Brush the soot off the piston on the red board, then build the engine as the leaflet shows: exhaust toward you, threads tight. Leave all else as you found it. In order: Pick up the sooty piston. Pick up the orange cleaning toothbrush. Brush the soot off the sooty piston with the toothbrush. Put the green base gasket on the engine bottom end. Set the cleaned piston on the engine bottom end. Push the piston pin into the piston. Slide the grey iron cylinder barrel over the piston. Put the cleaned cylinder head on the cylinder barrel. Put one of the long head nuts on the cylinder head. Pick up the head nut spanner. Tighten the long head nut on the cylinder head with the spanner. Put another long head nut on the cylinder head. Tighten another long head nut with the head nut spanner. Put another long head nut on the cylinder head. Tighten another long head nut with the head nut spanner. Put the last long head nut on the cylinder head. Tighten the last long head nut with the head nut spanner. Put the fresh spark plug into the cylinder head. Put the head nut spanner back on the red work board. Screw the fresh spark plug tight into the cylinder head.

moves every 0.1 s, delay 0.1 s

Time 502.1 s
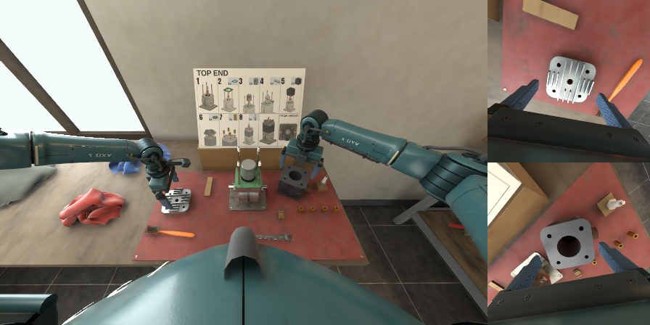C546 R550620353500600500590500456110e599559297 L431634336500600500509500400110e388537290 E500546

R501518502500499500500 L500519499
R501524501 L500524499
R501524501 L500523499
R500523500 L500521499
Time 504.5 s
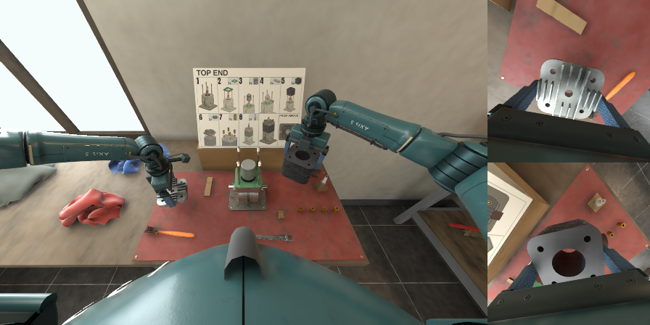C546 R550603353501600499582499443104e600554297 L432629335500600500531500405104e387537289 E500546

R498421499501516501500e498465505 L507460498500469499500
R494431495501515500500e498458504 L508453498500464500500e499488497
R488444491501515500500e497458502 L508450497500461500500e498479494
R478459483500516500500e496464501 L507451496500461499500e499476493
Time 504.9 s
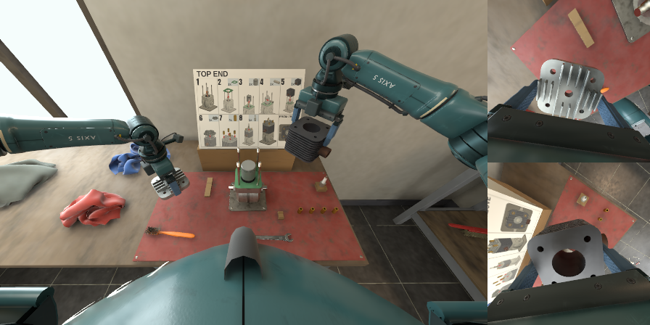C546 R549575353500600500566500425104e599540300 L435613334499600500571500430104e385531286 E500546

R468468476501518500500e493473502 L508452497500463499500e500477494
R456480467501520500500e488484505 L507458496500467500500e501483496
R446489460500521500500e482491509 L506465497500472500500e502485497
R440493456500522501500e475492512 L505471498500477499500e501488497
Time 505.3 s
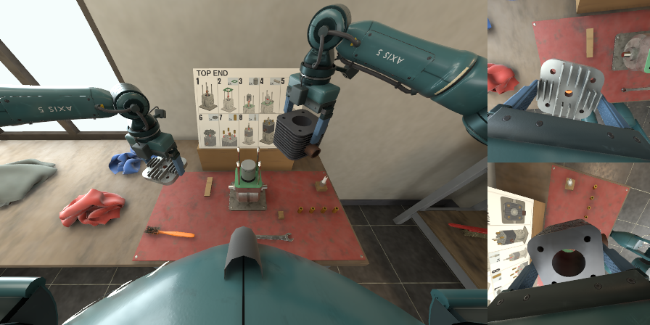C546 R534566341501600500543500410104e596529301 L438594333500600500597500474104e385522284 E500546

R440493455500523501500e470491513 L504476498500482499500e502489498
R447493459500521501500e469490512 L502483498500487500500
R455494465500518500500e470490510 L502488499500492500500
R467497475500513500500e476492507 L501493499500496500500
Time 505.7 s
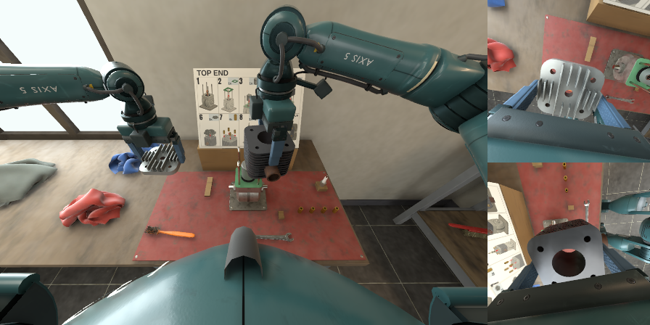C546 R511566324500600500512500401104e585526306 L440586333500600500600500498104e385517283 E500546

R477500484500509500500e483497505
R489506492500505500500e492503503
R496510497e497506502
R500506499e503503500
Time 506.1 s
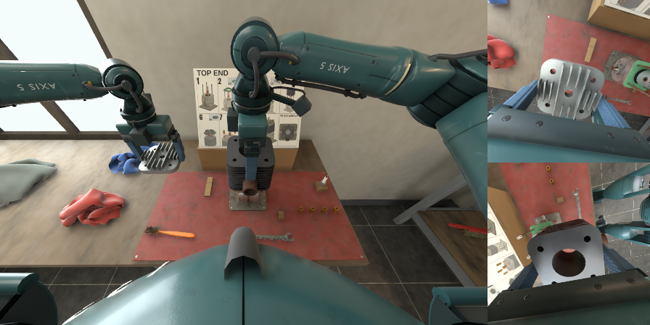C546 R503569317501600500501500400104e577525309 L440585333500600500600500500104e386517283 E500546

R500499499e501501500
Re500498500
hold
hold
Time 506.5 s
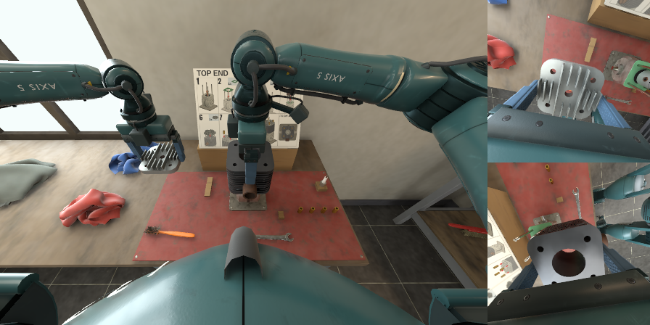C546 R503572317501600500501500400104e577527309 L440585333500600500600500500104e386517283 E500546

hold
hold
hold
hold
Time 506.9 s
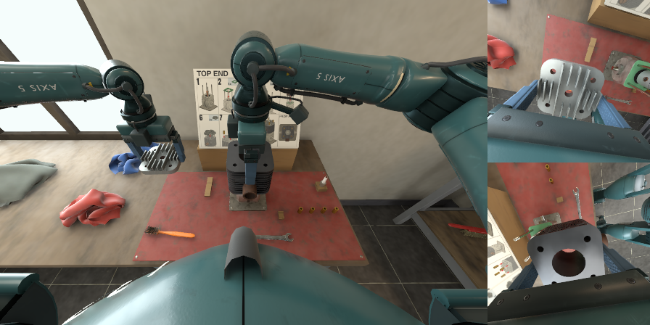C546 R503572317501600500501500400104e577527309 L440585333500600500600500500104e386517283 E500546

R500493499
L500497498
hold
R500493498
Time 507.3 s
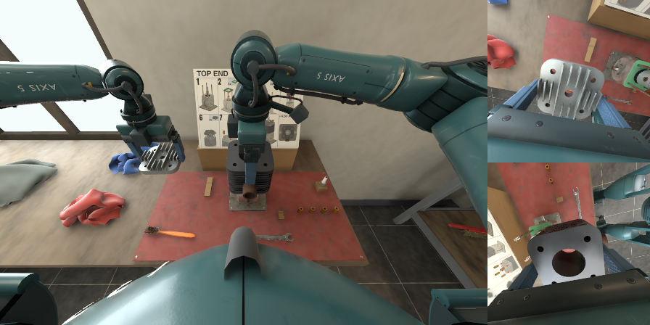C546 R503572318501600500501500400104e577527309 L440585333500600500600500500104e385517283 E500546

hold
hold
R501494508
R501494517
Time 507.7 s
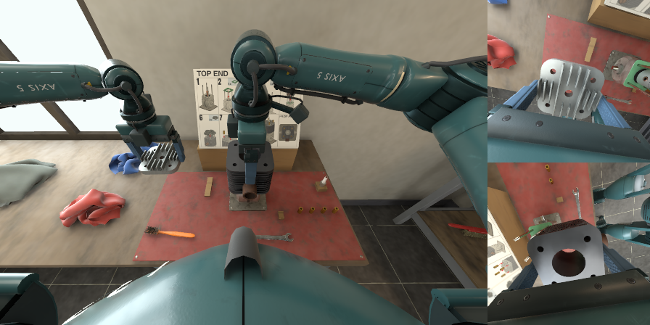C546 R503572317501600500501500400104e577527309 L440585333500600500600500500104e385517283 E500546

R501495528
R501495534
R501494539
R501494537
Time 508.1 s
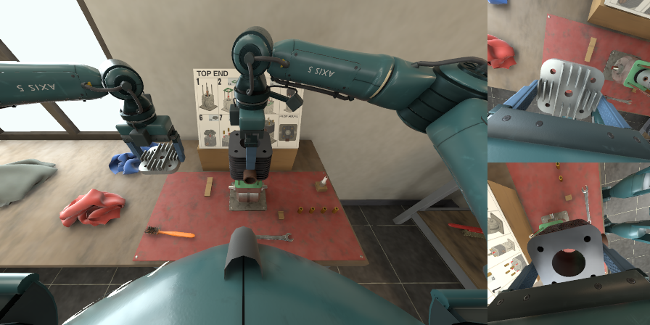C546 R503572330501600499501499400104e575528310 L440585333500600500600500500104e385517283 E500546

R501494531
R501495522
R501497512
R500500504
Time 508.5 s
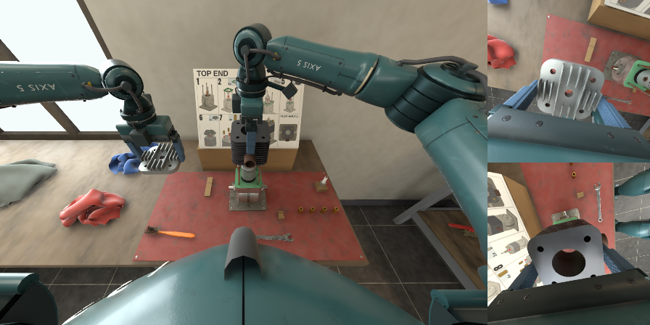C546 R503573343501600500501500400104e571528310 L440585333500600500600500500104e385517282 E500546

R499499499
hold
hold
hold
